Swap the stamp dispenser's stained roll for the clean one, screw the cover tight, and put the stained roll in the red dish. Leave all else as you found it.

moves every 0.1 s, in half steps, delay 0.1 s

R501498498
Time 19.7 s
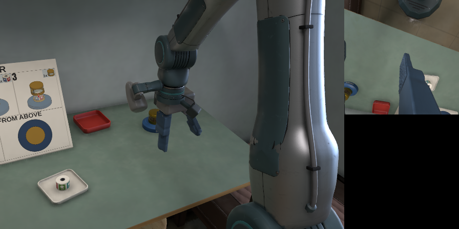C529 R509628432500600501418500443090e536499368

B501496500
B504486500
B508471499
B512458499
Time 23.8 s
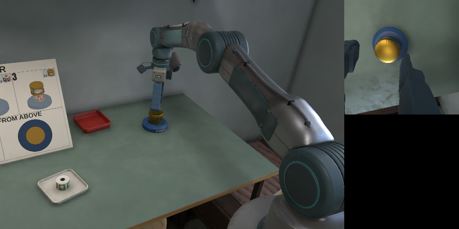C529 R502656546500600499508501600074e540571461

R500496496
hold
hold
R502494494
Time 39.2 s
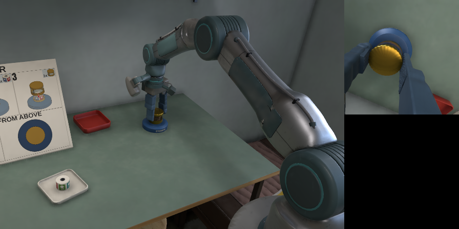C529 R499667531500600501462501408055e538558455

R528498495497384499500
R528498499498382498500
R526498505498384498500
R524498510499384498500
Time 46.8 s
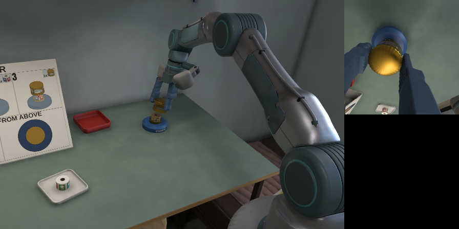C529 R514658534491599489564497423055e549556459

R565550490513582479500
R561558490514578483500
R548556491510562487500
R529548494507538492500
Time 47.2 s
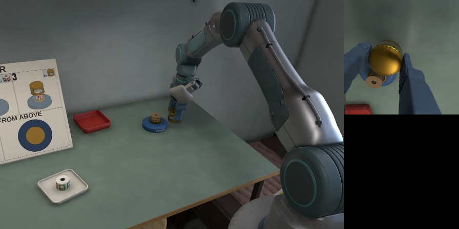C529 R525669533498600498522499403055e552551458

R513536497505518495500
R505518497502506498500
R501504496
hold
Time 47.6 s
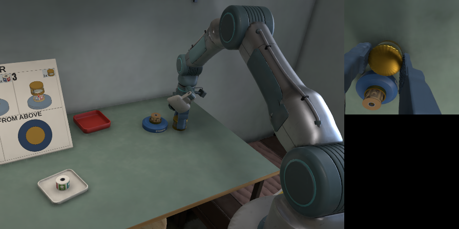C529 R527674533500600500514500401055e552553459

hold
R501500496500500500519
hold
hold
hold
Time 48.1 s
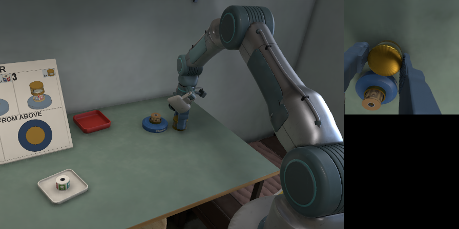C529 R527674532500600500514500401074e552553459

hold
hold
R498492498
R498488498
R499478496
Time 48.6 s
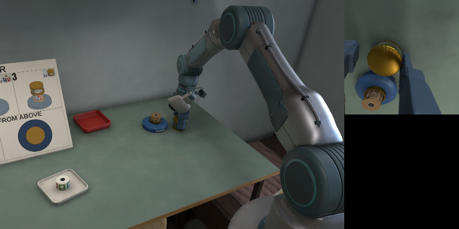C529 R527673533499600500514500401074e552553459

R501464494
R497452494502504500478
R493446493506510501500
R478456495510524503500
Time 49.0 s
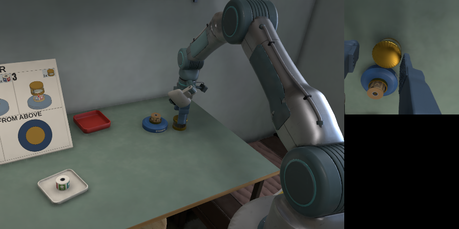C529 R526665532499600502511502401073e552547456

R464468502517540508500
R449484507521554514500
R444490508523562521500
R440492509524566526500
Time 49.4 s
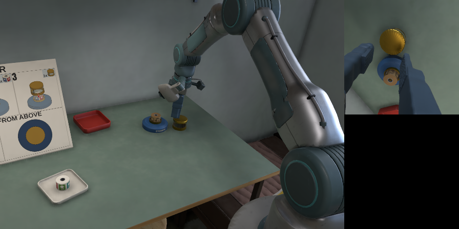C529 R517661533493598516476514404052e550541451

R438492508523566530500
R439492508520564533500
R440494509518564537500
R439494509517562541500
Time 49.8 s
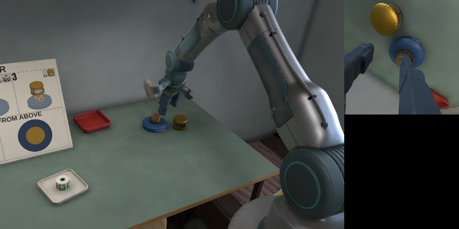C529 R503660536482591537428514432052e546538448

R437492508516560546500
R451492506511546538500
R476494501505524523500
hold
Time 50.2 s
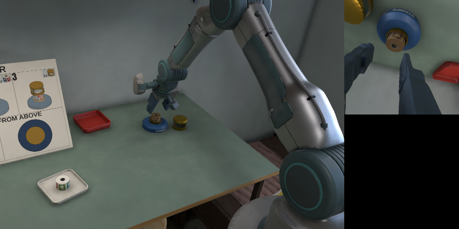C529 R495660537475584548411500454052e542538446

hold
hold
R501502498
R502510501
